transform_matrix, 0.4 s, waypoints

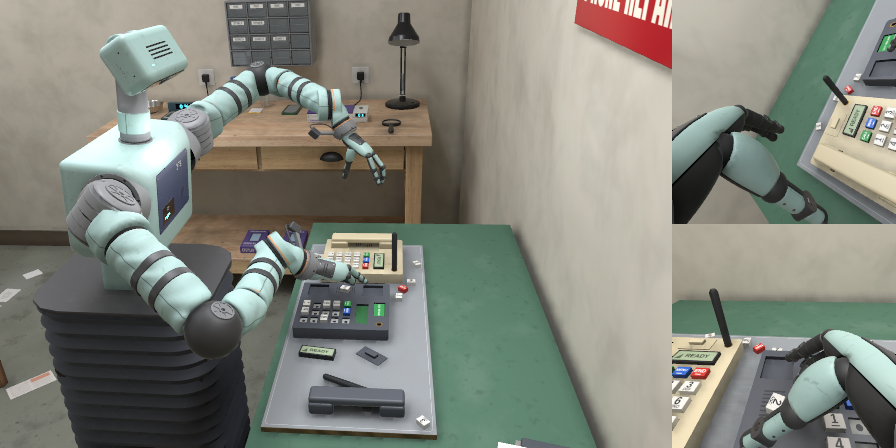R 466 -8 77, 20 68 -70, 96 -28 0, 59, tips 13 -11 103, 13 86 105, 6 36 62. L 492 253 216, 0 0 -100, -91 42 0, 81, tips 13 10 103, 18 -89 104, 3 -90 105. Base. Camera 578 -1141 756, -10 90 -43, 99 10 -3
right matrix: 0.197 0.961 0.196 0.466 0.677 -0.278 0.682 -0.008 0.710 -0.001 -0.705 0.077; gripper: 0.059; thumb: 0.013 -0.011 0.103; index: 0.013 0.086 0.105; middle: 0.006 0.036 0.062
left matrix: -0.420 -0.907 0.003 0.492 -0.907 0.420 -0.002 0.253 0.000 -0.004 -1.000 0.216; gripper: 0.081; thumb: 0.013 0.010 0.103; index: 0.018 -0.089 0.104; middle: 0.003 -0.090 0.105
base: 0.000 0.000 0.000

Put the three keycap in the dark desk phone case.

right matrix: 0.153 0.979 0.138 0.483 0.727 -0.206 0.655 -0.047 0.669 0.000 -0.743 0.094; gripper: 0.037; thumb: 0.013 0.007 0.093; index: 0.013 0.073 0.096; middle: 0.006 0.037 0.062
